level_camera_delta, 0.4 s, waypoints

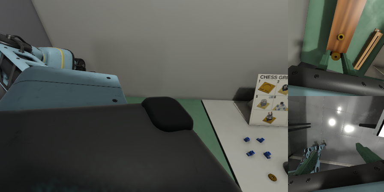R 458 190 -458, 0 100 0, 34 0 -94, 110. L -351 502 598, 0 100 1, 7 1 -100, 33. Base. Head 70 40. Camera 624, 0 64 76, 100 0 0

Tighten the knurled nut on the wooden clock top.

R500500500 L499500500500467500500 B500500500
